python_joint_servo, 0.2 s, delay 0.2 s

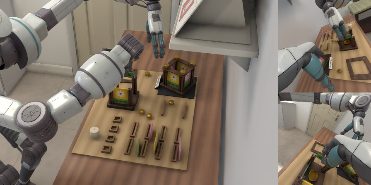R joints 128 3 -73 79 116 -76 -32, 623 305 141, -13 2 -99, -36 93 6, 0, tips 21 49 153, 33 69 154, 9 67 154. L joints 24 102 25 98 124 -68 -33, 652 513 167, 0 -2 -100, -72 70 -1, 119, tips 21 14 152, 30 -130 154, 6 -130 154. Torso joints 285. Base. Camera 1351 -858 1114, -39 68 -62, 87 49 0
right.servo_j([2.239, 0.047, -1.276, 1.372, 2.031, -1.330, -0.562])
right.gripper.move(0.000)
right.move_thumb(0.021, 0.049, 0.153)
right.move_index(0.033, 0.069, 0.154)
right.move_middle(0.009, 0.067, 0.154)
left.servo_j([0.416, 1.788, 0.429, 1.704, 2.173, -1.194, -0.580])
left.gripper.move(0.119)
left.move_thumb(0.021, 0.014, 0.152)
left.move_index(0.030, -0.130, 0.154)
left.move_middle(0.006, -0.130, 0.154)
torso.move(0.285)
base.move(0.000, 0.000, 0.000)

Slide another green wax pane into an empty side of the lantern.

right.servo_j([2.232, 0.053, -1.279, 1.386, 2.014, -1.318, -0.566])
right.move_thumb(0.022, 0.065, 0.147)
right.move_index(0.032, 0.061, 0.151)
right.move_middle(0.008, 0.059, 0.150)
left.servo_j([0.414, 1.789, 0.429, 1.703, 2.174, -1.193, -0.581])
